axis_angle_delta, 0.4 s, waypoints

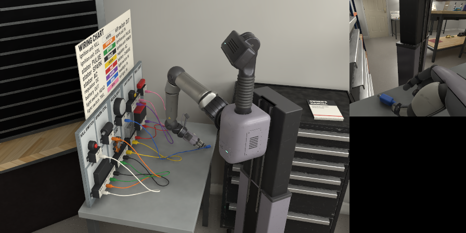R 20 -379 40, -73 -7 -68, -9 100 0, 16, tips 12 19 104, 13 60 106, 6 36 63, -9 34 55. Base. Camera 809 1054 1122, -35 -80 -49, -91 40 -1

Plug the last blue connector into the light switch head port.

position: -3.0 -0.3 -2.8; rotation: -0.02 -0.05 -1.00 0.6; gripper: 1.6; thumb: 0.0 0.0 0.0; index: 0.0 0.0 0.0; middle: 0.0 0.0 0.0; ring: 0.0 0.0 0.0
base: 0.0 0.0 0.0
